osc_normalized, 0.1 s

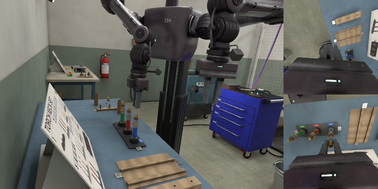R 425 93 186, 0 0 -100, 48 87 0, 18. L 449 401 286, 0 0 -100, 63 -78 0, 20. Base. Camera 1042 561 434, -79 -57 -25, -60 80 8

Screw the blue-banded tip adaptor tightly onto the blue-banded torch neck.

[0.000, 0.006, -0.018, -0.004, 0.001, 0.040, 1.00, 0.002, -0.003, 0.000, 0.000, 0.000, 0.000, 0.64, 0.000, 0.000, 0.000]
